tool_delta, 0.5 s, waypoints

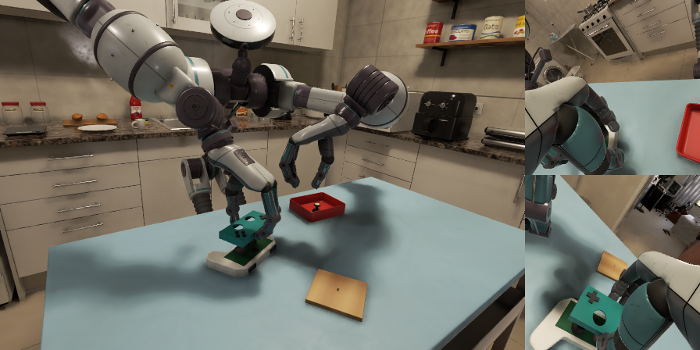R -11 290 542, -1 100 0, 85 1 -53, 51, tips 21 18 153, 29 90 154, 5 91 154. L 119 232 668, -4 99 -10, 98 2 -18, 28, tips 21 -34 153, 30 -82 155, 6 -83 154. Camera 383, 2 32 95, 100 -5 0

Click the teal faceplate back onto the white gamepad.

R507500518500500500485t504541490i500475494m501484495 L500500500500500500501t500500500i500500500m500500500
